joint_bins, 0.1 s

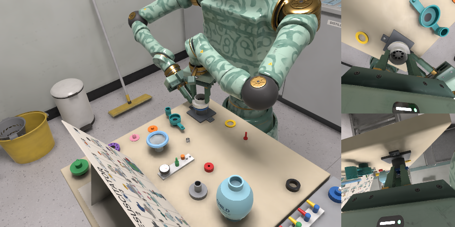R joints 67 47 -97 126 75 -26 -11, 333 -2 47, -1 85 -53, -100 0 1, 13. L joints 82 23 -88 126 113 -118 -19, 333 48 79, -1 0 -100, 32 -95 0, 45. Torso joints 263. Base. Camera 881 707 712, -41 -66 -63, -80 59 -10

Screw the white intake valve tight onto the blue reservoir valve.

128 128 128 128 128 128 128 22 123 128 133 128 130 121 89 93 128 128 128 128
